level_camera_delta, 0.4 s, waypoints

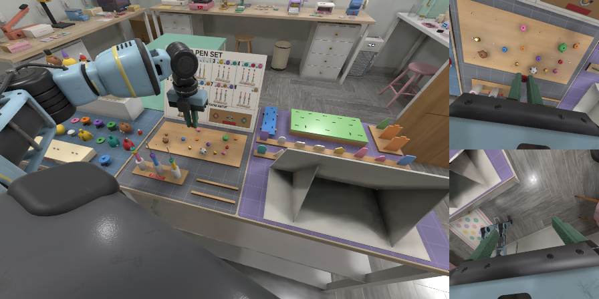R 542 162 -74, 0 100 0, 87 0 -50, 110. L -110 391 471, 0 100 0, 97 0 -25, 13. Base. Head 30 48. Camera 515, 0 74 67, 100 0 0

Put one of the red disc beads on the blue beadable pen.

R500500500 L402447409499500500497 E499500
